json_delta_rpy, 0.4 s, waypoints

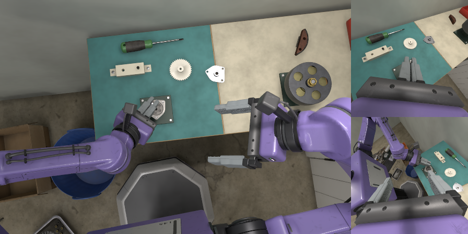R 323 -212 359, 12 76 -64, 91 -34 -22, 94. L 442 -80 122, 57 -51 -64, -68 -74 -1, 6. Camera 320 -127 930, 9 -1 -100, -19 -98 -1

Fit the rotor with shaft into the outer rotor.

{"right": {"position": {"x": 0.4, "y": 0.1, "z": -0.1}, "rotation": {"roll": 0.0, "pitch": 0.0, "yaw": 0.1}}, "left": {"position": {"x": -6.4, "y": -3.8, "z": -12.9}, "rotation": {"roll": 0.0, "pitch": 0.1, "yaw": -1.2}, "grip": 0.00}}
